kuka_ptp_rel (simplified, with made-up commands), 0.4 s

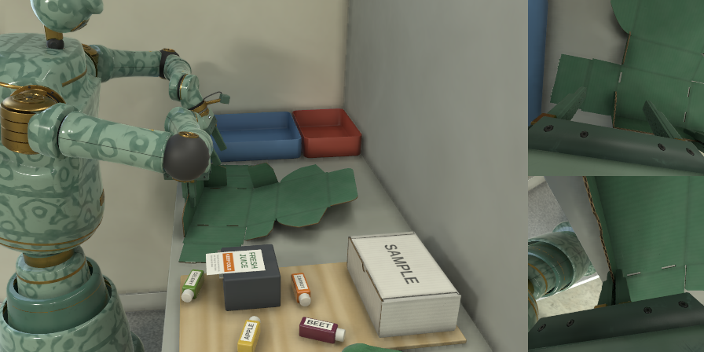R joints 93 20 -98 117 107 -100 49, 381 -34 53, 1 1 -100, 98 -17 1, 2. L joints 87 47 -86 132 86 -102 106, 464 151 107, 41 -8 -91, -18 -98 0, 100. Torso joints 248. Base. Camera 438 -1324 714, 9 90 -42, 99 -11 -1

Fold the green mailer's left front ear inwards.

R: PTP_REL {A1 -0.02, A2 0.01, A3 0.01, A4 -0.05, A5 0.01, A6 0.00, A7 -0.07}
R: GRIP(0.0)
L: PTP_REL {A1 -2.80, A2 -1.08, A3 -0.57, A4 -2.62, A5 -4.01, A6 2.09, A7 -1.83}
